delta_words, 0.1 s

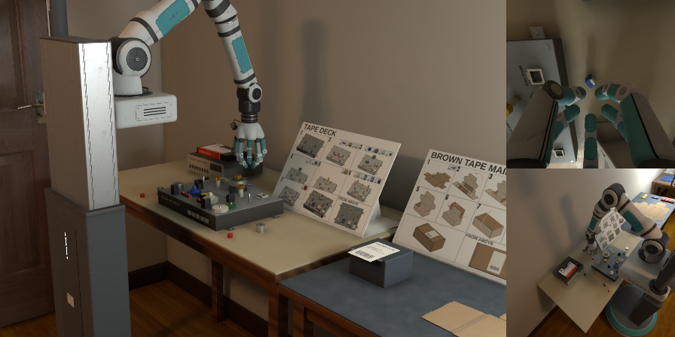R -12 574 2182, 0 100 0, 95 0 -31, 32, tips 0 -24 146, 23 -8 147, 14 19 146, -14 19 147, -23 -7 146. Base. Camera 1484, 0 26 96, 100 0 0

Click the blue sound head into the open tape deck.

R down 21 cw 1t500500500i500500500m501500501r500500500l500500500
